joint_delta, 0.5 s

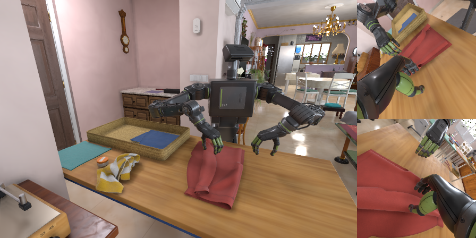R joints 64 53 -59 108 89 -68 -17, 458 -157 893, -1 0 -100, 40 91 0, 46, tips 15 16 125, 21 77 125, 4 77 125, -12 77 122, -27 79 109. L joints 73 28 -63 77 106 -90 -65, 487 82 902, -1 -1 -100, 37 93 -1, 46, tips 15 -16 124, 21 -77 125, 4 -77 125, -12 -77 121, -28 -79 109. Torso joints 349. Base. Camera 1239 -242 1295, -95 -9 -31, -9 100 -1

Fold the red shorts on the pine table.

R487488495487509504456488t500507500i500494500m500495500r500495500l500494500 L501499499501498500501501t500501499m500500499l500499499 B500500500
